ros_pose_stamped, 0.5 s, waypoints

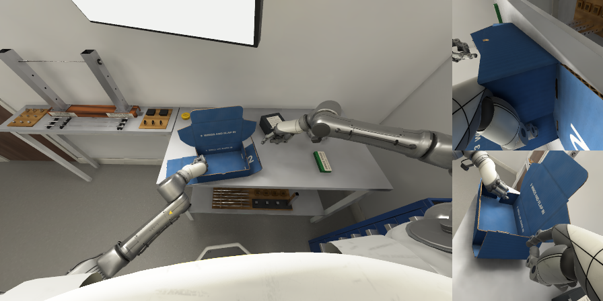R 549 -293 931, 0 0 -100, 52 85 0, 0, tips 27 83 105, 31 119 131, 6 42 72, -11 41 64. L 583 79 828, 92 6 -39, -6 100 1, 0, tips 17 -43 133, 18 -55 135, 7 -48 68, -11 -47 60. Base. Head -6 53. Camera 125 -10 1490, 60 -6 -80, -11 -99 0
right_pose: {position: {x: 0.5493, y: -0.2932, z: 0.9311}, orientation: {x: 0.272, y: 0.962, z: 0.000, w: 0.001}}
right_gripper: {position: 0.0000}
right_thumb: {thumb_x: 0.0266, thumb_y: 0.0833, thumb_z: 0.1050}
right_index: {index_x: 0.0308, index_y: 0.1186, index_z: 0.1313}
right_middle: {middle_x: 0.0055, middle_y: 0.0420, middle_z: 0.0724}
right_ring: {ring_x: -0.0109, ring_y: 0.0406, ring_z: 0.0641}
left_pose: {position: {x: 0.5826, y: 0.0786, z: 0.8276}, orientation: {x: -0.022, y: 0.832, z: 0.021, w: 0.554}}
left_gripper: {position: 0.0000}
left_thumb: {thumb_x: 0.0174, thumb_y: -0.0431, thumb_z: 0.1334}
left_index: {index_x: 0.0181, index_y: -0.0553, index_z: 0.1354}
left_middle: {middle_x: 0.0071, middle_y: -0.0483, middle_z: 0.0679}
left_ring: {ring_x: -0.0111, ring_y: -0.0469, ring_z: 0.0605}
base: {forward: 0.0000, left: 0.0000, turn_left: 0.000}
head: {pan: -0.109, tilt: 0.923}

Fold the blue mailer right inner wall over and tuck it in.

right_pose: {position: {x: 0.5500, y: -0.2932, z: 0.9304}, orientation: {x: 0.272, y: 0.962, z: 0.000, w: 0.001}}
right_gripper: {position: 0.1015}
right_thumb: {thumb_x: 0.0087, thumb_y: -0.0092, thumb_z: 0.1337}
right_index: {index_x: 0.0254, index_y: 0.1122, index_z: 0.1347}
right_middle: {middle_x: 0.0064, middle_y: 0.1082, middle_z: 0.1355}
right_ring: {ring_x: -0.0117, ring_y: 0.1105, ring_z: 0.1320}
left_pose: {position: {x: 0.5857, y: 0.0797, z: 0.8218}, orientation: {x: -0.021, y: 0.808, z: 0.017, w: 0.589}}
left_thumb: {thumb_x: 0.0224, thumb_y: -0.0802, thumb_z: 0.1133}
left_index: {index_x: 0.0260, index_y: -0.0173, index_z: 0.1122}
left_middle: {middle_x: 0.0070, middle_y: -0.0475, middle_z: 0.0684}
left_ring: {ring_x: -0.0111, ring_y: -0.0463, ring_z: 0.0605}
base: {forward: 0.0000, left: -0.0001, turn_left: 0.000}
